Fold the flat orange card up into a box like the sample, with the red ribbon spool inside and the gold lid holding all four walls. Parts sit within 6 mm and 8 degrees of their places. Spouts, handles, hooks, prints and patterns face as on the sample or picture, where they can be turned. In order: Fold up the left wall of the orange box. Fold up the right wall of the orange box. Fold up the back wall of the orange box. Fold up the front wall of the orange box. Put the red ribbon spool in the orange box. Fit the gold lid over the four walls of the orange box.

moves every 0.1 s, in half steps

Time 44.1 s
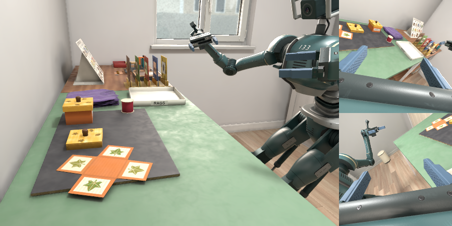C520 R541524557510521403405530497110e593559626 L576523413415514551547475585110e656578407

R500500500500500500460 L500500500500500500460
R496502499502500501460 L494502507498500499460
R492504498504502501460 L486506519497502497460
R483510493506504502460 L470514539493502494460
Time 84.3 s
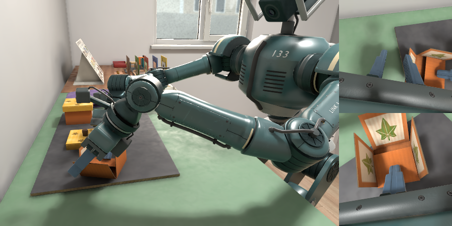C520 R458585386492576436401499512000e485554492 L452572357436577502510506599035e559552350

L506504573500500487500e476496526
L506508559498500486500
R500498500 L503512542500500487500
R500486504 L500510522500500491500
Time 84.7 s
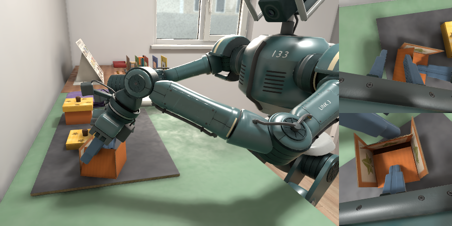C520 R458585386492577436401499512000e485554492 L453573369443582501510506599035e554551355

R503470513 L500504509
R502462521 L501504507500500496500
R503470517 L503518517498498486500
R501484512 L502534530497498476500
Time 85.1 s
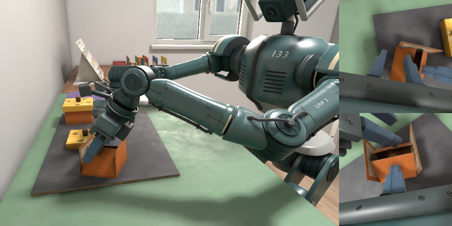C520 R458578390492577437401499512000e484551495 L453575372448586501510505599035e552550357

R503490520 L502540530496498473500
R503482533 L501536521497498476500
R505464547 L502526510498500481500
R504450558501504498540 L500516504499500488500
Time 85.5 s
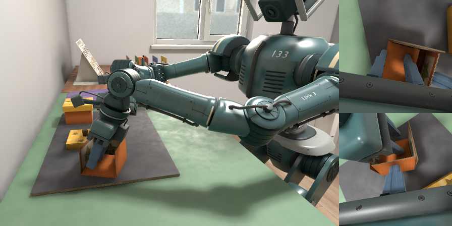C520 R459574396492577437401499512000e483550501 L454582377464593499510505599035e546546366

R501458581506512496540 L501508503498500495500
R496480604513522493540
R493494615515526492540
R492500617516528490540 L500502500
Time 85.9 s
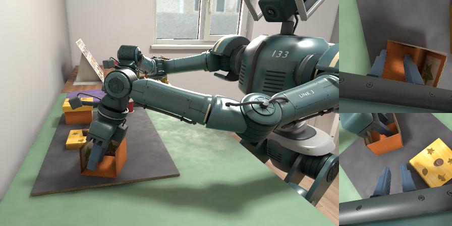C520 R459568416486581443403501525026e484546516 L454583377466594498510506599035e545545367

R494502618516528490540
R493502620516530490540
R493500620516530490539
R494500618516528490500
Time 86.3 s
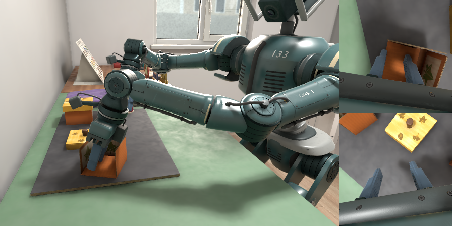C520 R457568441481588456411504545062e490542533 L454583377466594498510506599035e545545367

R495502619518528491500
R495502619518528491500
R494500616516530490500
R494498618516530490500
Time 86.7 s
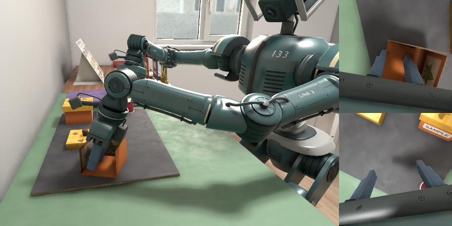C520 R456568466479593471423503563083e498537547 L454583377466594498510506599035e545545367

R494498616516528490500
R496498608515526492500
R497500586513520493500
R498500557509514496500
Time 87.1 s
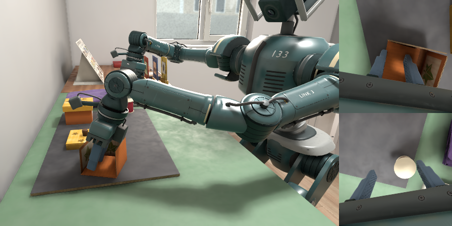C520 R456567488481597484436500576083e507533557 L454583377466594498510506599035e545545367

R499500529
hold
hold
hold
hold
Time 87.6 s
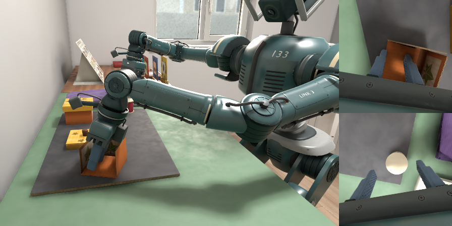C520 R456567491481597486438499578083e508532558 L454583377466594498510506599035e545545367

hold
R500500500
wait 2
R500502500502502496490
R500506500504502493500 L498500499502500501500
R497512501507500490500 L497484492503500513500
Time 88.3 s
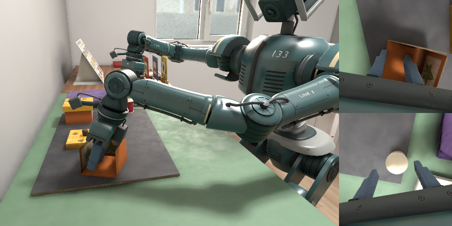C520 R456568491484598488438499579073e507533557 L454583377465594499510505599035e545545367

R495516502511500488500 L497464483502500526500
R494520499514500482500 L499450463502502535500
R494524499514500482496 L497446449503502538500
R496532500511500488500 L494444436504502531500
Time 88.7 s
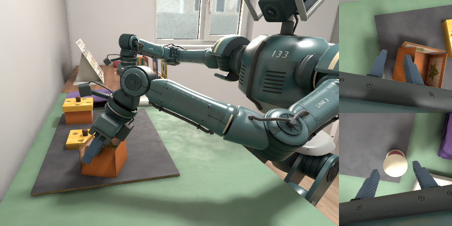C520 R454573491496600497438500579069e502535551 L453573368444583501510506599035e553550356

R500536500 L496442442502502521500
R500532500 L510448489504500509500
R500524500500500500482 L526462547505500498500
R499512502 L534480583506500492500
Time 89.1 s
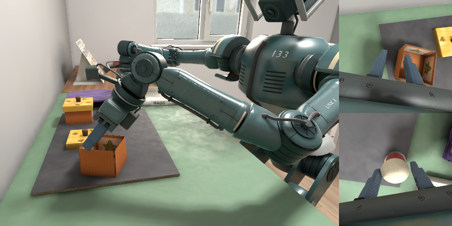C520 R455579491497600499438499579055e501537551 L456563370440580504510503599035e556549351

L536492588505500489500e489508517
Re501492503 L530500569505500491500e491512518
L519500546503500495500
L509502522
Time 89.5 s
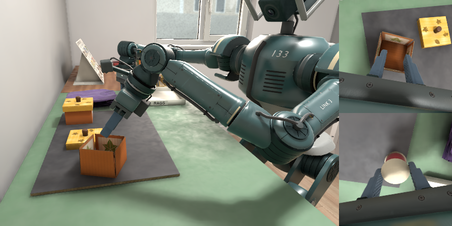C520 R454579492497600499438499579053e501536551 L461562383444582506510500600035e555550354

hold
hold
hold
R500484500 L506496488500498500525
R501464498 L516492472500496500500
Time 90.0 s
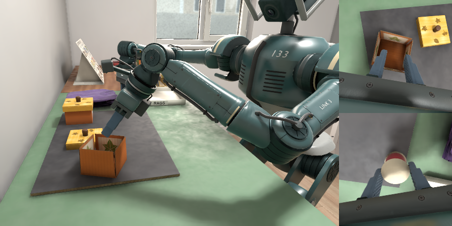C520 R454578492497600499438499579053e501536551 L462562382444583506509500600039e555550354

R501434489 L533486449501492498500
R501414476 L544482431501490498500
R500414451 L551478418501488498500
R502432427e454476441 L553478415501486498500
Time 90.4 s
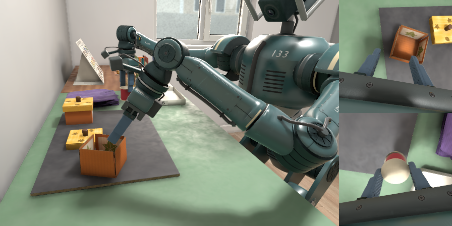C520 R455562487497600498438499579053e496534545 L470559369444583502503499600060e562550345

R504460405e453466433 L554476413499486497500
R505480394499500502500e459462432 L554476413499486497500e524494474
R504496387e463466427 L552476416500486500500e548496464
R502500391499500502500e468470423 L550482424500488500500
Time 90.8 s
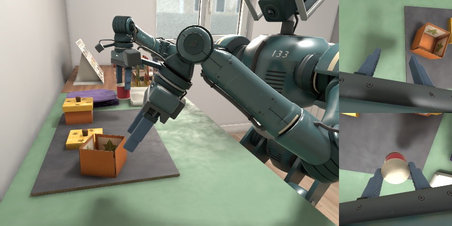C520 R455557465496600498438499579053e487527530 L481554351445583496492499600060e572550337

R505500390499500502500e471478416 L538486439500490500500
R505498390496500503500 L524490463501494498500
R503500389 L511496483
R503498389
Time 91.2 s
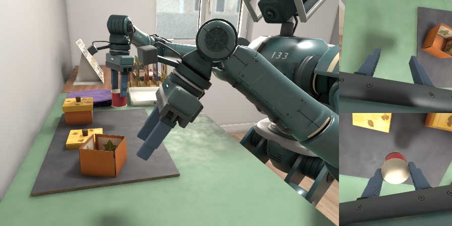C520 R456557442495600497438500579053e482523512 L487551342445584494487499599060e577549333

R505500390497500501500
R502500391496500503500
R503500389
R504498387
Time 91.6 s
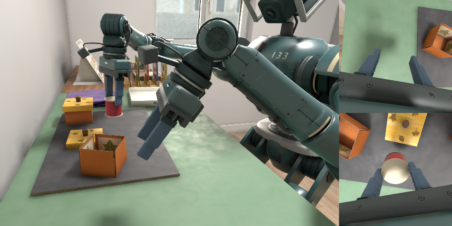C520 R456557419495600496438500579053e482522490 L487551342446584494488499599060e577549333

R503498389498500504500
R503498389
R503498394496500503500
R503498398
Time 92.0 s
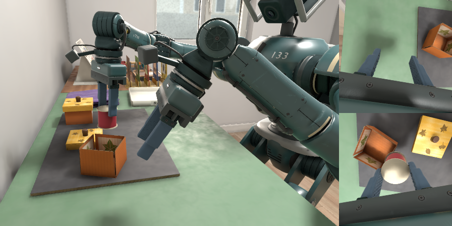C520 R457556396493600495438500579053e488519466 L487551342446584494488499599060e577549333

R503500420
R502500447
R498498474 L500500500
R497498492
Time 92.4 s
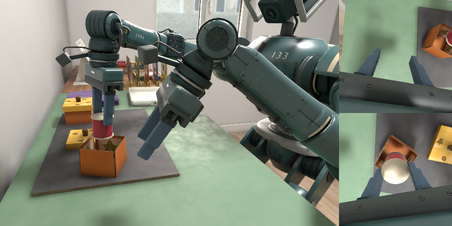C520 R458556384493600494438500579053e499517450 L487551342446584494488499599060e577549333

R498500499499500502500
R499500502
hold
hold
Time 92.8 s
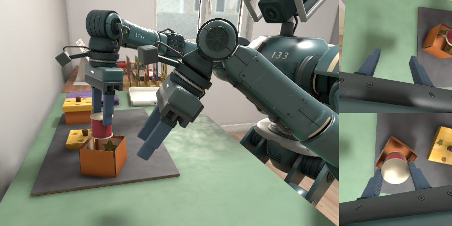C520 R457556384492600494438500579053e499517451 L487551342446584494488499599060e577549333

hold
hold
R501512498
R501526498
R501542498501500498500
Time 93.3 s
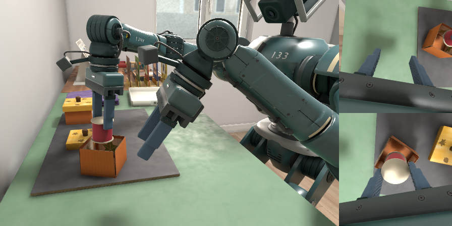C520 R458560384492600494438500579053e498518451 L487551342446584494488499599060e577549333

R498554499504500497500
R500560500504500497500
R500560500504500497500
R500554500
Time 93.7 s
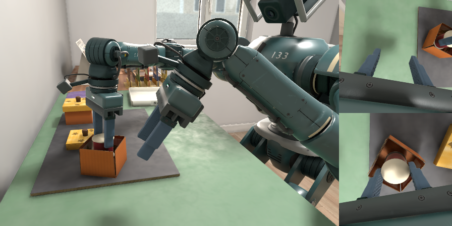C520 R457572384494600496438499579053e498524450 L487551342446584494488499599060e577549333

R501546498501500498500
R500534500
R500522500500500500505
R500510500
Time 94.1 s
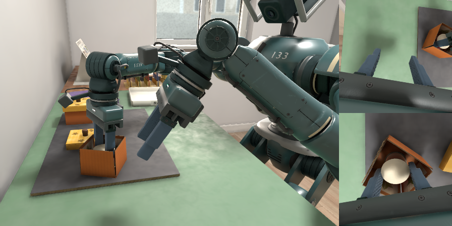C520 R458578383495600497438499579057e497528450 L487551342446584494488499599060e577549333

hold
R500500500
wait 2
R500486500
R500466500
